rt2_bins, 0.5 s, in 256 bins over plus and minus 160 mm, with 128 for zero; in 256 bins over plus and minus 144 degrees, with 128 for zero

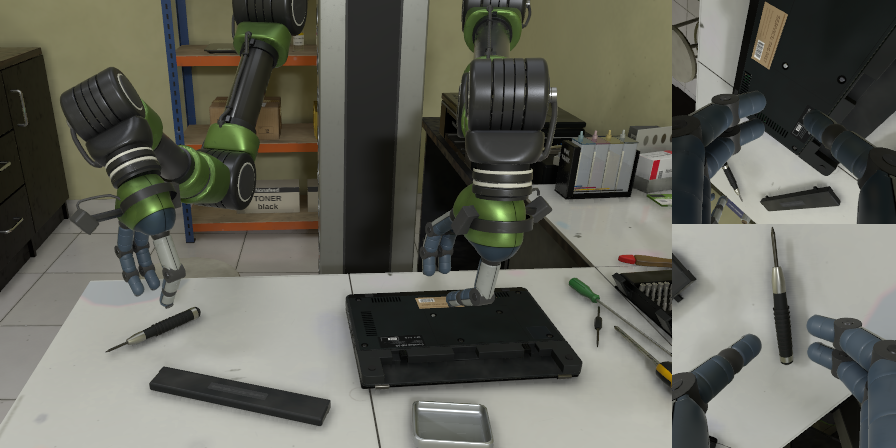R 649 -363 66, 0 0 -100, -75 -66 0, 34, tips 0 -26 145, 12 25 146, -12 25 147. L 710 -1 101, -42 -24 -87, 83 28 -48, 28, tips 0 24 145, 12 -22 147, -12 -22 147. Camera 1342 -178 455, -91 6 -40, 7 100 1

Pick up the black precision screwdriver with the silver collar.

0 129 128 108 128 128 128 185 128 128 128 128 128 128 128 128 128 128 128 128 128 128 128 196 128 128 128 128 128 128 128 128 128
